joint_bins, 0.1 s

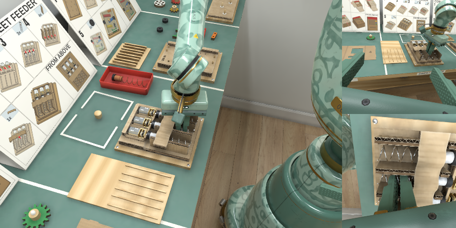R joints 65 41 -100 96 -139 77 -28, 403 -207 857, 2 -1 -100, 94 -33 2, 6. L joints -27 35 -1 132 94 -39 127, 334 163 1036, 61 -75 -24, -79 -61 -10, 110. Torso joints 441. Base. Camera 611 238 1459, -24 -62 -75, -94 35 2

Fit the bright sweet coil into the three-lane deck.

131 129 128 132 129 131 128 19 128 128 128 128 128 128 128 255 128 128 128 128
